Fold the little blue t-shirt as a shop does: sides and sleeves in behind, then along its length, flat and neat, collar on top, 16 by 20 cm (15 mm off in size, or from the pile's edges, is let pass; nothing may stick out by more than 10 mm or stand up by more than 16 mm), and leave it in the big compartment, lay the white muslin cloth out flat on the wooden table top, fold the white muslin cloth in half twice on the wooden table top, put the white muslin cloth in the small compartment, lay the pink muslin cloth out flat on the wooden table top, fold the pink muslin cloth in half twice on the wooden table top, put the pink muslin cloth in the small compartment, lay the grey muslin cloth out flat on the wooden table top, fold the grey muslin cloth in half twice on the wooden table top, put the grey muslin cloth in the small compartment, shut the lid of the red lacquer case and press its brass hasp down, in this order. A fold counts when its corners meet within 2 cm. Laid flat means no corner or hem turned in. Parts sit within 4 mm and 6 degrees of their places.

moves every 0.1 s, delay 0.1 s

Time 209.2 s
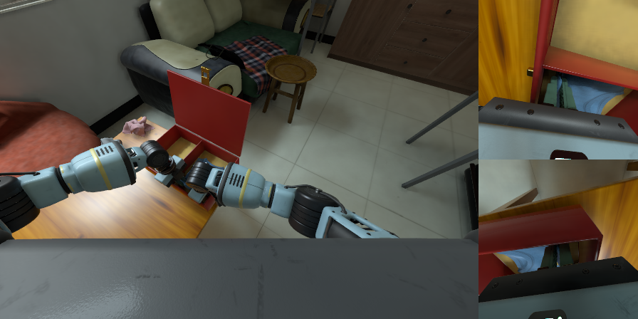C558 R464663307486598514450505413007e543599273 L439663320514599496550497587007e384577270 E500558

R499500498499501500500 L499501499499501501500
hold
hold
hold
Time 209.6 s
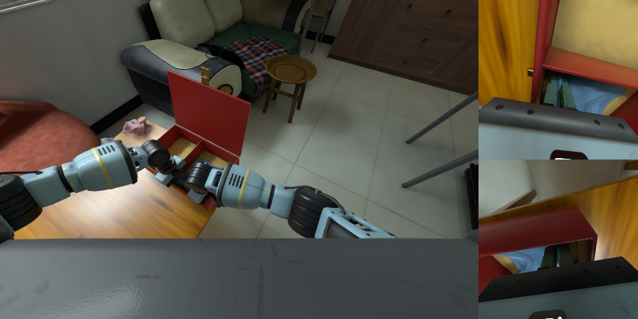C558 R463663306486598513449504414007e543599273 L439663319512599495551498586007e384577270 E500558

hold
R500499501500500500505 L501499501500500500505
R501498502500500500517 L501498502500500500517
R502497503 L502497503
R502498503 L502498503
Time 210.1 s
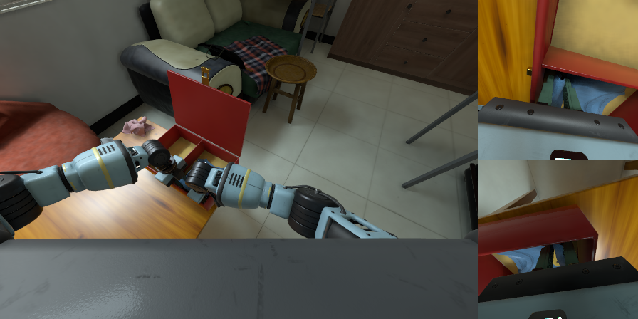C558 R464663307486598513449504414024e543598273 L439663320512599495551498586024e385577271 E500558

L501499502
L500499501
hold
hold
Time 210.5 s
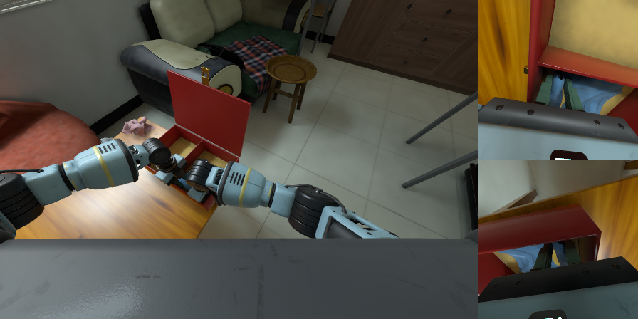C558 R464662307486598513449504414024e543598273 L439662321513599495551498586024e385577271 E500558

R500495500 L500495500
R500488500 L500489500
R501481500e506494508 L500482501
R501477499 L499478501
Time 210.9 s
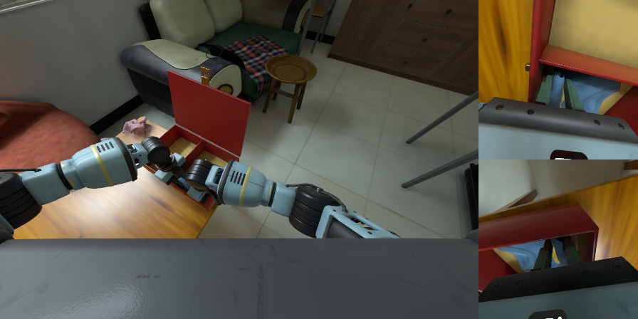C558 R464659307486598513449504414024e545597275 L439659321512599495551498586024e384575271 E500558

R501473499499499500500 L497474502
R502471498498499499500 L496472503
R504471498498500499500 L493472505499500500500
R505471498497500499500 L490472507
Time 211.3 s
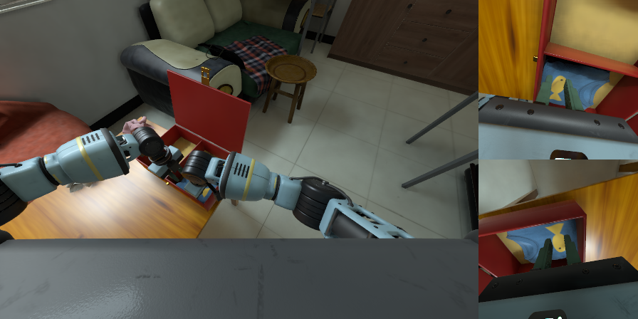C558 R465647307486598511450503414024e547594279 L438647322513599495551498586024e380570271 E500558

R506475498497500498500 L488474508499500500500
R508477498497500498517 L486476508499500501507e494485501
R511481497497500497500 L484480508
R515485498497500496528 L482482508500500502512
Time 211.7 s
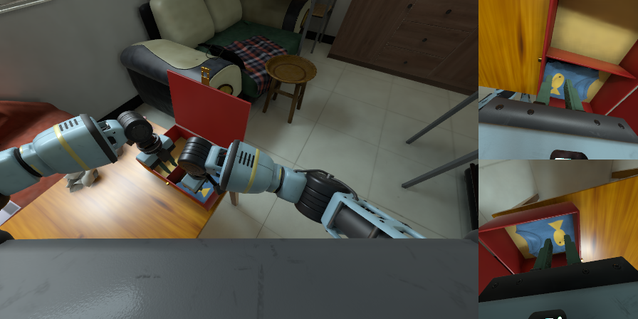C558 R468636306488599507449500414036e548591281 L432636325512599493551500586031e377564271 E500558

R520487498497500495500 L479484507501500502500
R525488498497500495518 L477485506501500502507
R528491498497500495500 L475487506501500502500
R529493499497500495509e522492508 L476490505501500502503
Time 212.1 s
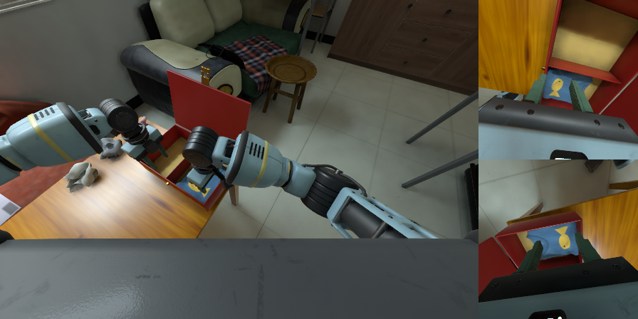C558 R478630305495600503449500414073e554590283 L423629328509599495551500586047e374560268 E500558

R524495499e522487511 L480493504
R517498500499500498500e517487510 L486496503
R509500500499500498500e508492506 L492498501
hold
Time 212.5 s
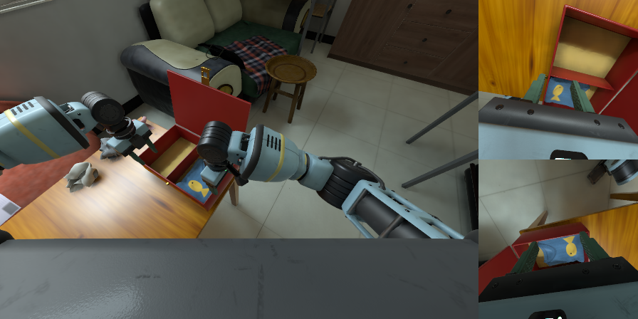C558 R487629305500600501449500414080e561585287 L415626330508600495551500586050e372558267 E500558

hold
hold
hold
hold
R506499498500502500500e508496502 L507500500501500501500
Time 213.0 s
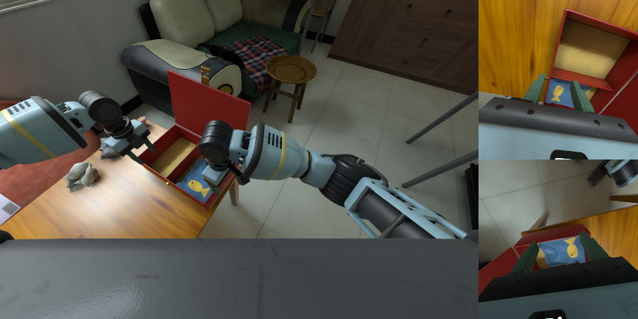C558 R487628305500600500449500414080e561585287 L415626330508600495551500586050e372558267 E500558

R513498496500504500500e517493504 L515501500
R522497494500507500500e524496502 L524501500501501502500
R529497492500509500500e530498499 L530501499501501502497
R533497490500511500500e535495498 L534501499502501502500
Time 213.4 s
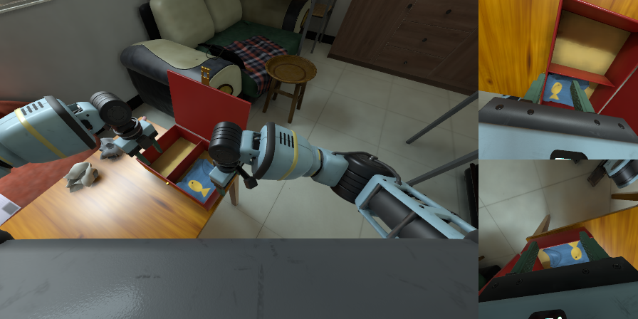C558 R496627302500600501441501419080e571583288 L425626329505600497552500586047e376560270 E500558

R534497490499512500500e536490499 L533503498502501502500
R535497490499512500500e536493496 L532504497501501502500
R535498490500511500497e534499491 L529504497501501503500
R535499490500511499500e533501488 L527504496
